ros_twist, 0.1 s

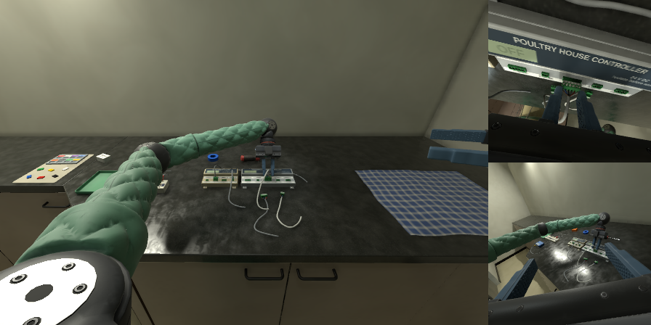R 629 -21 382, 5 98 -17, 100 -6 -2, 110. L 779 425 57, -49 -38 -79, 61 -79 0, 24. Camera 134 58 540, 68 53 -50, 61 -79 0

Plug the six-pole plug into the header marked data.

right_twist: {linear: {x: 0.000, y: 0.000, z: 0.000}, angular: {x: 0.00, y: 0.00, z: 0.00}}
right_gripper: {position: 0.110}
left_twist: {linear: {x: -0.009, y: -0.008, z: -0.032}, angular: {x: 0.00, y: 0.00, z: 0.00}}
left_gripper: {position: 0.024}
